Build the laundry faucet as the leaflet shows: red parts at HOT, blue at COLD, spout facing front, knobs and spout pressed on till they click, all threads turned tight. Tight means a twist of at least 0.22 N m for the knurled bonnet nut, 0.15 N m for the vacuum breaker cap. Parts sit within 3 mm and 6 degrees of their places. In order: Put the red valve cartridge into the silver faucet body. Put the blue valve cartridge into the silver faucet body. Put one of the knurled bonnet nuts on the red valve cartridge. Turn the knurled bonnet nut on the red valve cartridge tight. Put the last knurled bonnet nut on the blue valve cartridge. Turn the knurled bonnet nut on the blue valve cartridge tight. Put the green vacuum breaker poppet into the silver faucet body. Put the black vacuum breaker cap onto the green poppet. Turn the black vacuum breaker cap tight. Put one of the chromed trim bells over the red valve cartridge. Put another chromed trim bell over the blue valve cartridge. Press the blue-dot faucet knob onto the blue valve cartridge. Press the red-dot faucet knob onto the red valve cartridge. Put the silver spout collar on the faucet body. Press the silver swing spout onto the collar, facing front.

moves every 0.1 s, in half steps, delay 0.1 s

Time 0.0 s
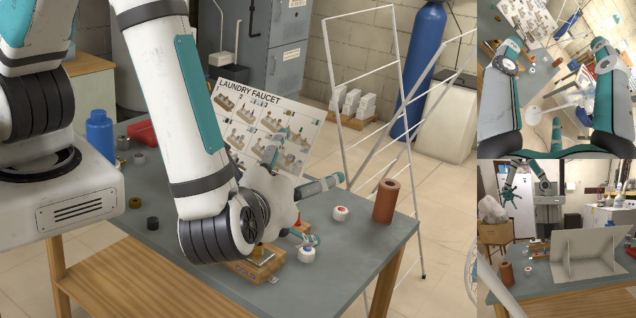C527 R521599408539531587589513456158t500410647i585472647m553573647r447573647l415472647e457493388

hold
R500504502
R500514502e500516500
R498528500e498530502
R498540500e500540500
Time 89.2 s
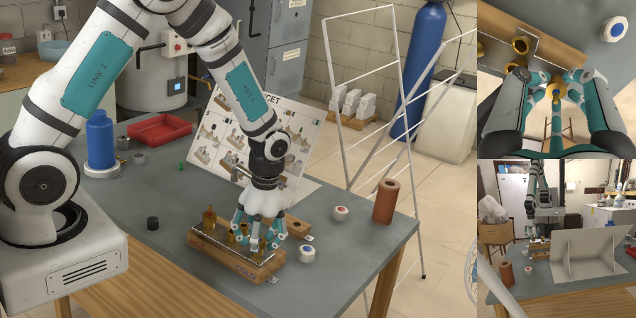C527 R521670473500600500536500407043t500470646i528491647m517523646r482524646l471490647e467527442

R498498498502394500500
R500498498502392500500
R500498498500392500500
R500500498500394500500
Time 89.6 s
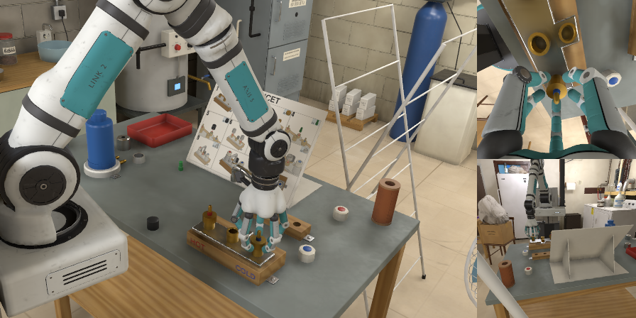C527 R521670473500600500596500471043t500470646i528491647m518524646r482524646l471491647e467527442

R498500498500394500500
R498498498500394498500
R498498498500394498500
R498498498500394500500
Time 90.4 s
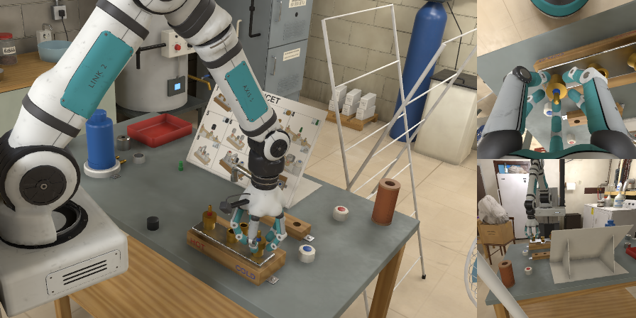C527 R521670473500600500525500597043t500470646i528491647m518524646r482524646l471491647e467527442

R498498498500394500500
R500500498500394500500
R500500498500394500500
R498498498500394500500
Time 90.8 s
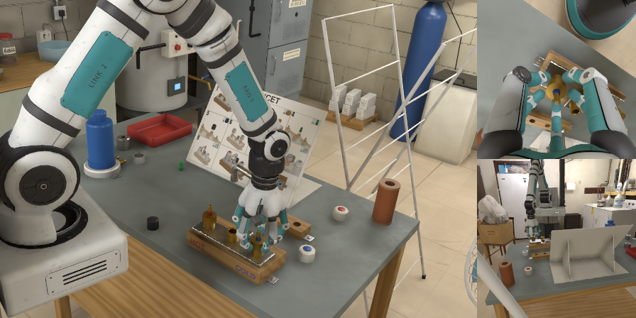C527 R521670473500600500447500585043t500470646i528491647m518524646r482524646l471491647e467527442

R498498498500394500500
R498498498500392500500
R498498498502392500500
R498498498502394500500
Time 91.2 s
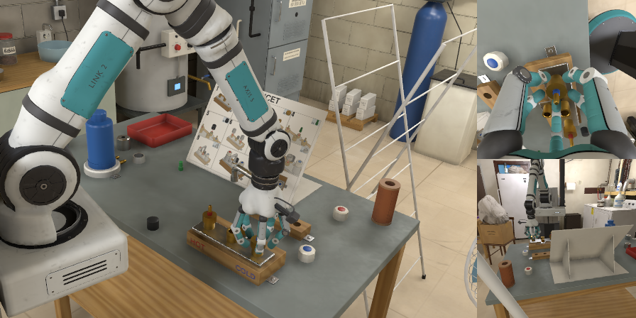C527 R521670473500600500402500520043t500470646i528491647m518524646r482524646l471491647e467527442

R500498498500422498500
R500498498500464498500
hold
hold
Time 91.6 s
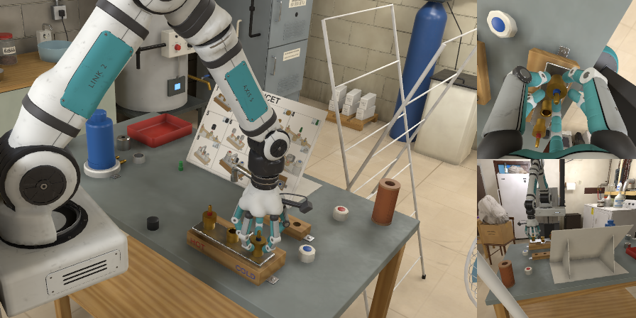C527 R521670473500600500403500475043t500470646i528491647m518524646r482524646l471491647e467527442

Rm500501500l501500500
R498498498500502500500t500503500i496501500m498498500r502497500l504501500
Rt500504500i495501500m497497500r503496500l505501500
R498500500500502500500t500504500l505501500
R500500498500506500500t500504500i495502500m498497500r503496500l506502500
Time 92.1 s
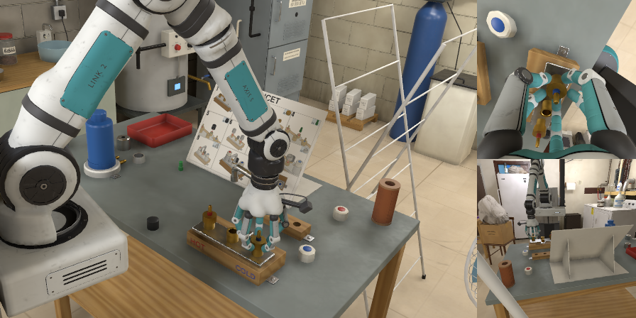C527 R521670473500600500403500476038t500473646i525492647m516522646r484521647l475492647e467527442

R500498498500518500500t500504500i499500500m498496500r503496500l506502500
R498498498500534500500t500504500m498496500r503496500l501500499
R498498498500564500500t500501499i496501498m499499499r501498498l504501498
R498500498500592500500t500504498i491504496m496496497r503494496l508502496
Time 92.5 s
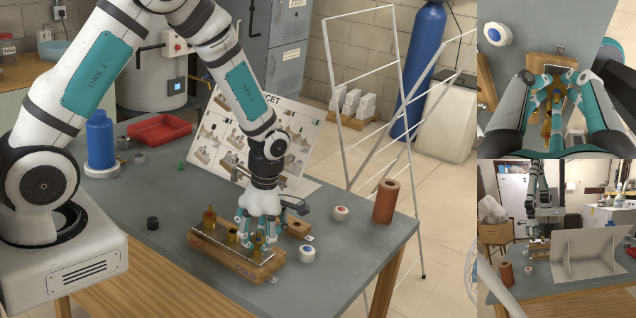C527 R521670473500600500400500496033t500476647i524491647m515519647r486519647l477493647e467527442

R498500498500604500500t500508496i487506494m493493495r506491494l513504494
R498498498500608500500t500509496i487506494m492491495r507489495l514504494
R498498498500608500500r506490495
R498498498502606500500
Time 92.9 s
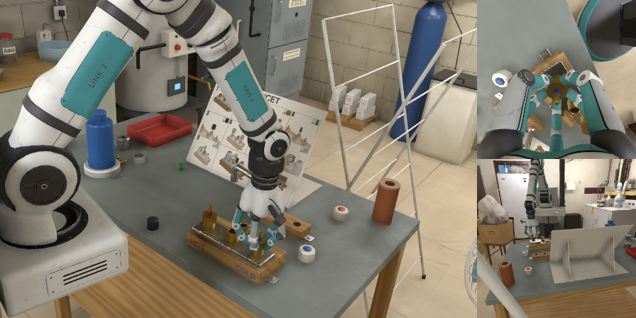C527 R521670473500600500426500568031t500477646i523492647m514519646r487519646l478493647e467527442

R498498498502606500500l514504493
R498498500500606500500r506490494
R498498500500606502500
R498498500500608500500
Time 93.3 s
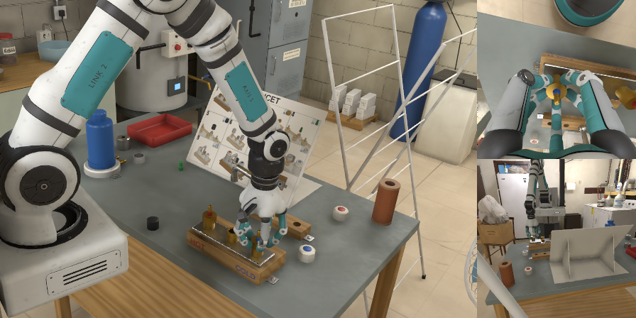C527 R521670473500600500487500599031t500477646i522492647m514519646r486519646l478493647e467527442

R498498500500608500500
R498498500500606500500
R498498500502606500500
R498498500502606500500
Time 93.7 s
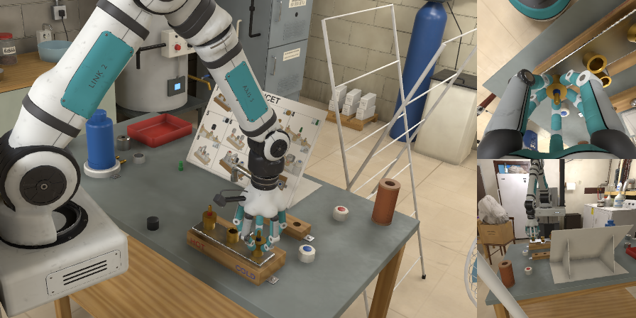C527 R521671473500600500570500571031t500477646i522493646m513519646r486519646l478493647e467527442

R500498500500608500500
R500498500500608500500
R500498500500606500500
R500498500502606500500
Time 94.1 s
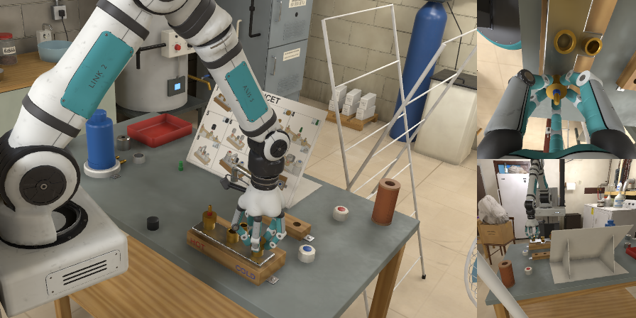C527 R521671473500600500600500499031t500477646i522493646m513519646r486519646l478493647e467527442

R500498500502606500500m495491494
R500498498500608500500
R500498498500608500500
R498498500500606500500
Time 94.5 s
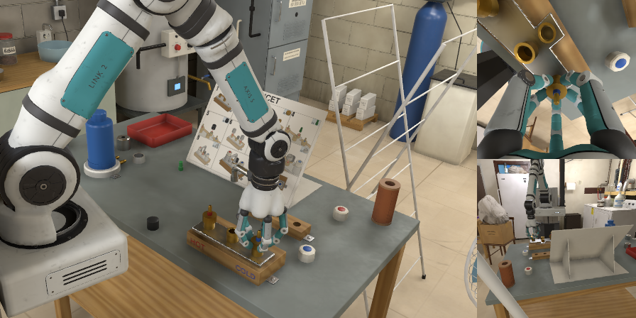C527 R521671473499600500568500427031t500477646i522493647m514519645r486519646l478493647e467527442

R498498498500606500500
R500498498500606500500
R500498498500606500500
R498498498500608500500
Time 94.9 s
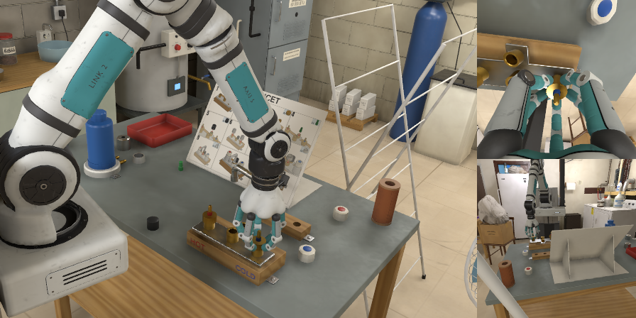C527 R521671473499600500495500400031t500477646i522493647m514519645r486519646l478493647e467527442

R498498498498608500500
R498498498498598500500
R498498498500562500500
hold
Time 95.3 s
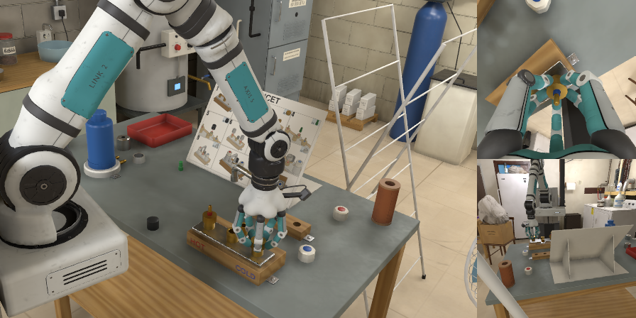C527 R521671473500600500433500426031t500477646i522493647m514519645r486519646l478493647e467527442

Rt500506497i490504495m495492496r504490495l511504494
Rt500505498i491503496m496494498r503492497l510503496
Rt500503498i493502497m497495498r502494497l507502496
Rt500501499i498501499m499498499r501498499l503501499
Rt500500499i500501500m500500499r500501500l500501500
Rt500499500i501500500l499500500
R500498498500496500500m500501500r500501500
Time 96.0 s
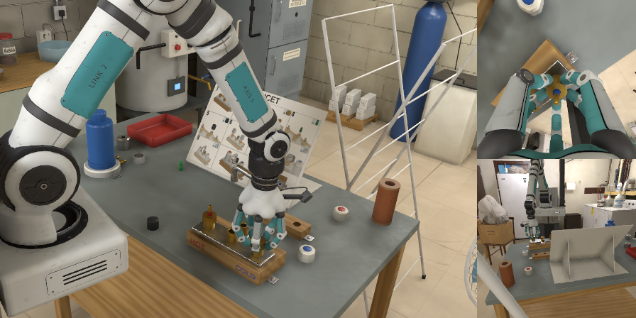C527 R521671473500600500426500433033t500476646i524492647m515520646r486520646l477493647e467527442

R498498498500482500500i501500500m501501500r499501500l499500500
R498498498500466500500t500497500i503499500m502503500r498502500l497499500
R498500498500438500500i504499500m503503500r498503500
R500500498500412500500t500497500m501502500
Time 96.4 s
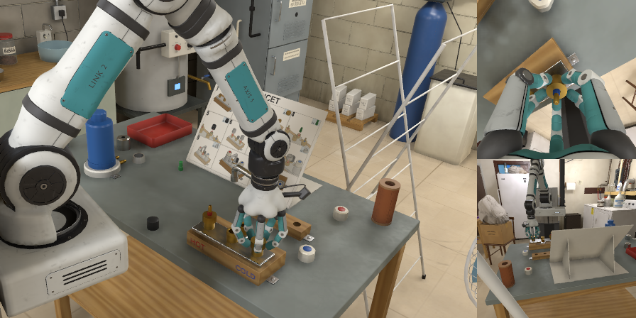C527 R521671473500600500436500423036t500474646i525492647m515521646r485521647l476493647e467527442

R500498498500400500500m501501500l497499499
R500498498502398500500m500500501r499501500
R498498498502398500500
R498498498500400498500t500499501
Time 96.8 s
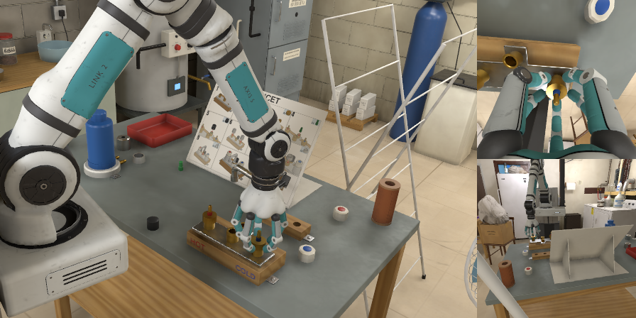C527 R521671473499600500511500401042t500471646i528491647m517524646r483524647l472491646e467527442

R498498498500400498500
R500498498500398500500
R500498498500398500500
R500498498500398500500
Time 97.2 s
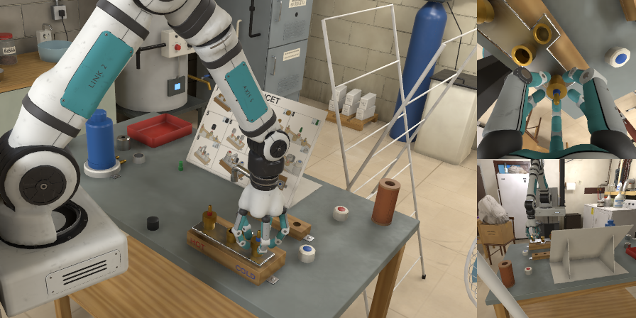C527 R521671473500600500577500436043t500470647i528491647m517523647r483524647l472491646e467527442

R498498498500398500500
R498498498500398500500
R498500498500400500500
R500500500500400500500
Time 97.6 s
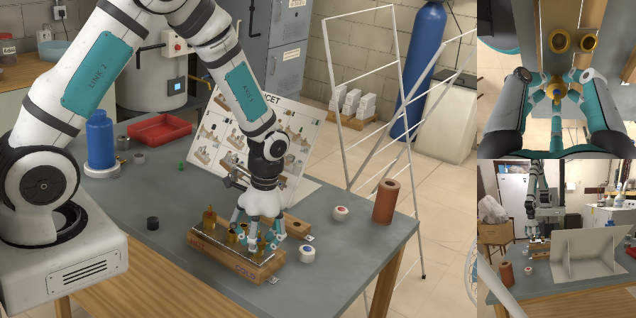C527 R521671473500600500600500508043t500470647i528491647m517523647r483524647l472491646e467527442

R500498500500398500500
R498498498500398500500
R498498498500398500500
R500498498500398500500
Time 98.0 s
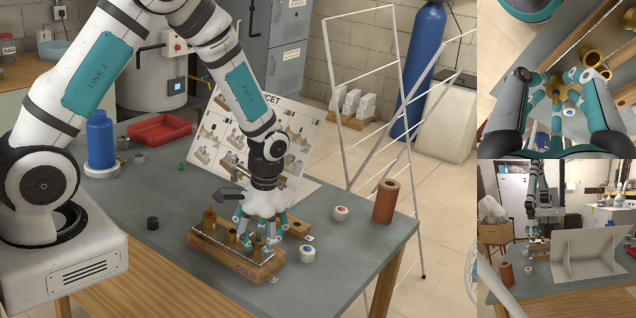C527 R521671473500600500573500568043t500470647i528491647m517523647r483524647l472491646e467527442

R500498498500400500500
R498498498500400500500
R498498498500398500500
R498498498500398500500
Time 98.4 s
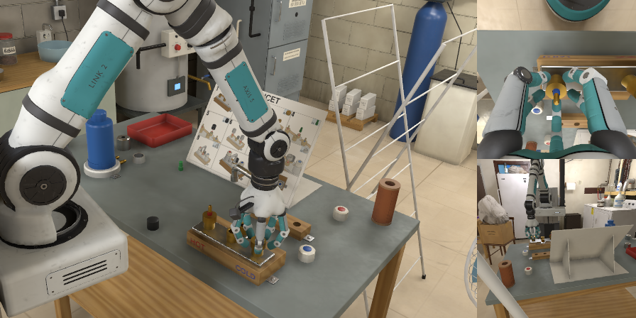C527 R521671473500600500496500600043t500470647i528491647m517523647r483524647l472491646e467527442

R498500498500398500500
R498500498500398500500
R500498498500400500500
R500498498500400500500
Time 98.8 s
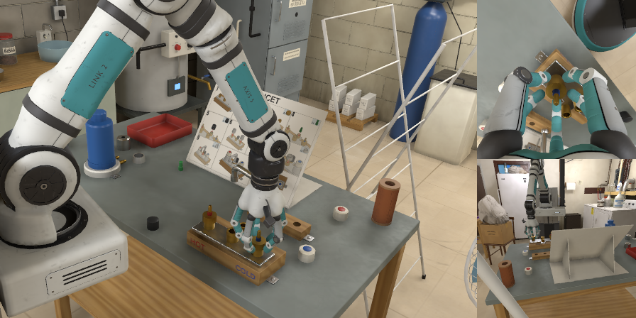C527 R521671473500600500427500569043t500470647i528491647m517523647r483524647l472491646e467527442

R498498498502398500500
R498498498502398500500
R500498498500400498500
R500498498500426498500
